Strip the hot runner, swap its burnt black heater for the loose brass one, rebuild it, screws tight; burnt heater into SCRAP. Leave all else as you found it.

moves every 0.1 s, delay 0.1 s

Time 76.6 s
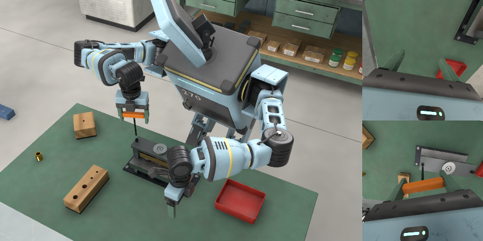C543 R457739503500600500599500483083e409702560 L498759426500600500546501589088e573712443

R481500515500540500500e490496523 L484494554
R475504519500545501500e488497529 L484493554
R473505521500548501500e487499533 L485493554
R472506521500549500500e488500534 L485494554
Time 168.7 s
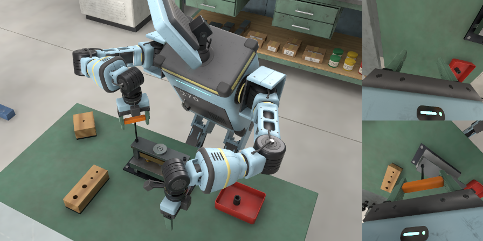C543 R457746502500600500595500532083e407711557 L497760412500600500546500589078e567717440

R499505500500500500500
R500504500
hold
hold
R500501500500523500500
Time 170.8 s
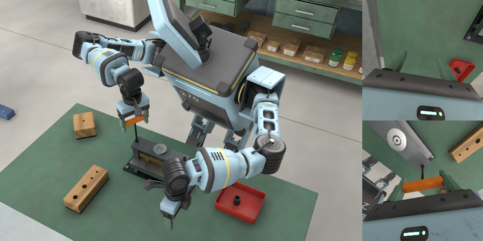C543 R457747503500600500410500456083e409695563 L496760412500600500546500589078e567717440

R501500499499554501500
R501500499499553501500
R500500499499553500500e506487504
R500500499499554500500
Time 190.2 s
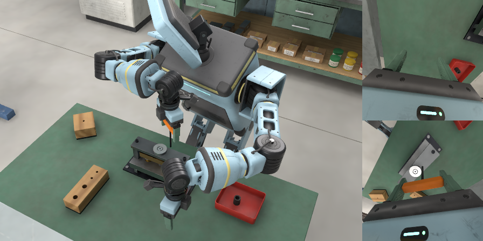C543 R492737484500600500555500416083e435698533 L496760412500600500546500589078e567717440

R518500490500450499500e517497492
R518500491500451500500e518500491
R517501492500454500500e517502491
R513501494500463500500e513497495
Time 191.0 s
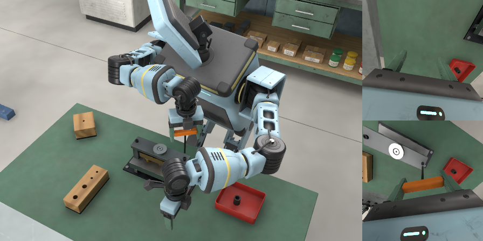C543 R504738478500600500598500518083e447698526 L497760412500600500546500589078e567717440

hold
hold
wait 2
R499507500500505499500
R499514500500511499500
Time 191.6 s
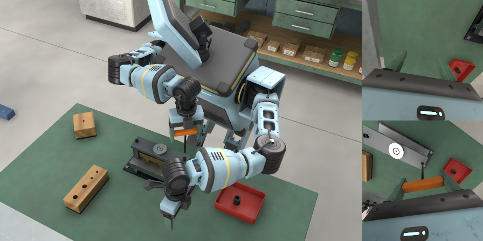C543 R504738478500600500598500519083e447698526 L496760412500600500546500589078e567717440

R500516499500512500500
R500514500500510501500
R501509501500506500500
R500505500
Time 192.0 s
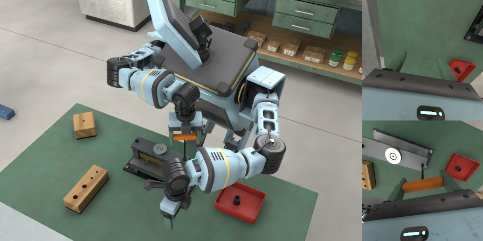C543 R504744478500600500600500502083e446701526 L496760411500600500546500589078e567717440

R499505500
R500506500
hold
hold
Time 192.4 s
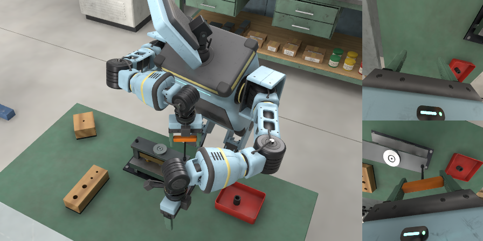C543 R504747478500600500600500501083e445702526 L496760412500600500546500589078e567717440

R500501499500522500500e501493502
R499501500499545500500
R499501500499553500500
R499501500499553501500e501489504
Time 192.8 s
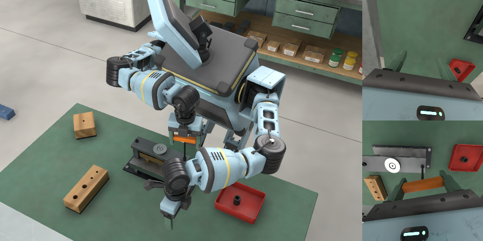C543 R504747478500600500595500468083e445700527 L496760412500600500546500589078e567717440

R500500500500553501500
R500500500500553501500e502486506
R500500500499553500500
R500500500499553500500e503487505
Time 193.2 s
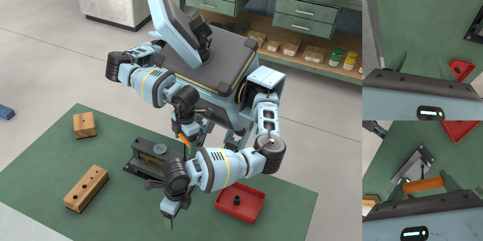C543 R504747478500600500542500409083e446695528 L496760412500600500546500589078e567717440

R500500500499553501500
R500500500499553501500e505485506
R500500500499552501500
R500500500499552501500e506486506
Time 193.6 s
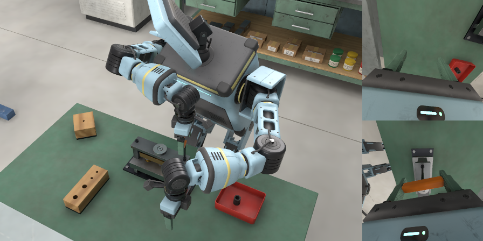C543 R504747478500600500463500407083e448689531 L497760412500600500546500589078e567717440

R500500500499553500500e508484507
R500500500499553501500
R500500500500553501500e511485506
R500500499500553501500
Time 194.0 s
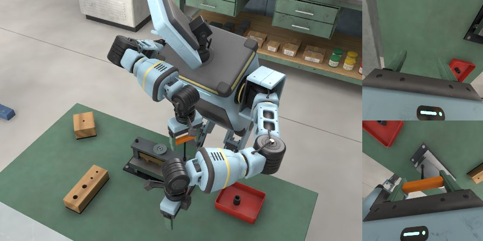C543 R504747478500600500407500463083e451683533 L496760412500600500546500589078e567717440

R500500500499552501500e512485506
R500500500499551501500
R500500499499550501500e507493503
R500500499500550501500e502500499
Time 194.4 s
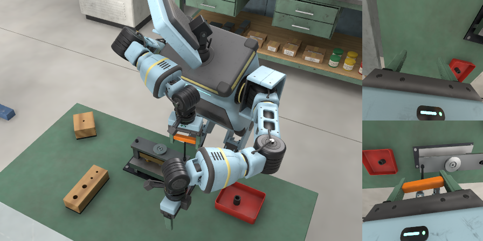C543 R504747478501600500409501540083e455677536 L497760412500600500546500589078e567717440

R500500499500550501500e501501499
R500501499499550501500e501500500
R500501499499551501500e499502499
R499500499499550501500
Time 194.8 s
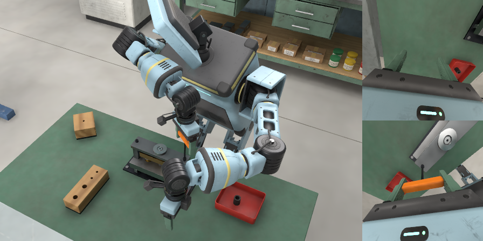C543 R505747478500600501462500593083e456677536 L497760412500600500546500589078e567717440

R499498499500537501500
R500495500500516501500e501499501
R500494500500489501500e488514493
R500497500500464500500e480525488
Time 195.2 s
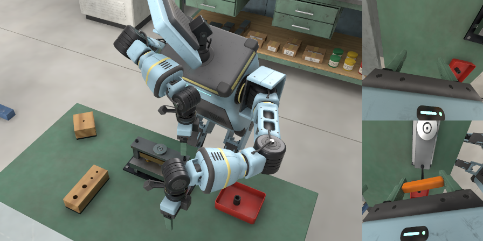C543 R505746478500600501514499599083e457676536 L497760411500600500546500589078e567717440

R499500500500450499500
R499500501500447499500
R500500501501447500500e493513495
R501500501501447500500
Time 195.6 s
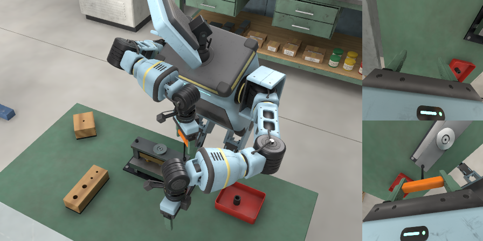C543 R504745478500600500450500587083e449686532 L496760411500600500546500589078e567717440

R501500501501447500500e495513495
R499500500500446500500
R499500500500447500500e495512496
R499500500501448500500e497509497
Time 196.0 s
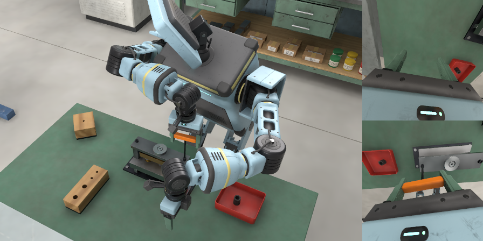C543 R504745478500600500403500522083e447692529 L497760411500600500546500589078e567717440

R500500500501448500500e498505499
R500500500501448499500
R499500500501447500500e497510497
R499500499500446500500
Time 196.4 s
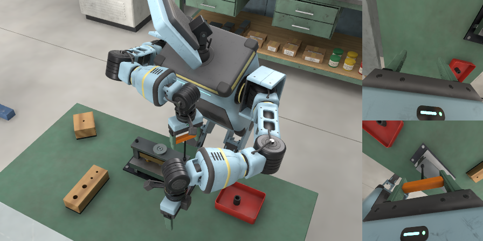C543 R504745478500600500416500446083e446696528 L497760412500600500546500589078e567717440

R500500499500446500500e498510497
R500500499501447500500
R500500499501447500500e499510497
R501500500500446499500
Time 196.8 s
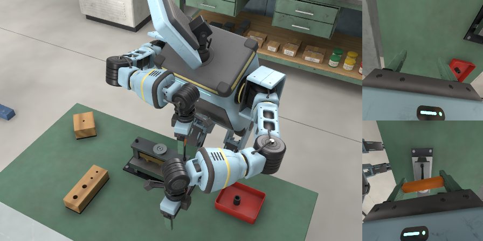C543 R504745478500600500482500402083e445700526 L496760412500600500546500589078e567717440

R501500500500446499500e500508497
R500500499501447500500
R500500499500447500500
R501500500500446500500e500507498
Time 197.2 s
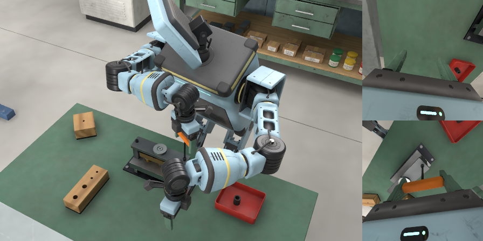C543 R504745478500600500560500420083e445704525 L496760412500600500546500589078e567717440

R500500500500446500500
R501500500501446500500e501503499
R501500500501446500500e502493501
R501499499500447500500
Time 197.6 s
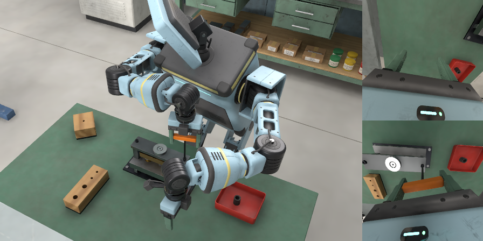C543 R504745478500600500599500490083e445707524 L496760412500600500546500589078e567717440

R500500500500459499500e500502499
R500502500501480499500
R500504500
R500506500500500500500
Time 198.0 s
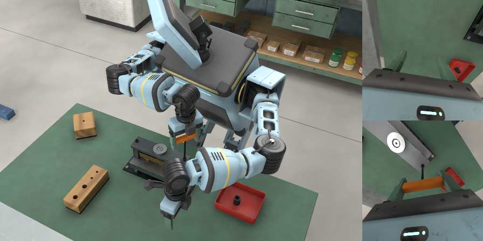C543 R504746478500600500589500546083e445707524 L496760412500600500546500589078e567717440

R500504500
hold
hold
R500501499499523500500
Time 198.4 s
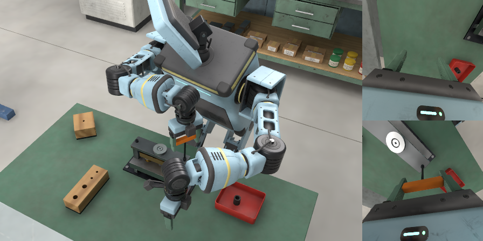C543 R504747478500600500589500546083e445708524 L496760412500600500546500589078e567717440

R499501499499546500500e499493502
R499501500499553500500
R499501500499554501500
R500500500500554501500e501490503
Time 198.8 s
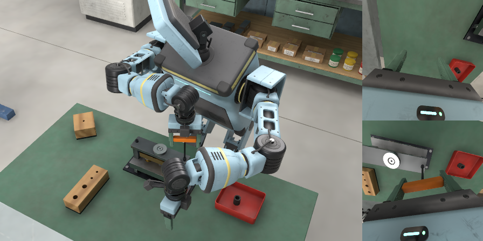C543 R504747478501600500599499483083e444706525 L496760412500600500546500589078e567716440

R499500500500553501500
R499500500499553501500e500489504
R499500500499554501500
R499500500499554500500e500489504
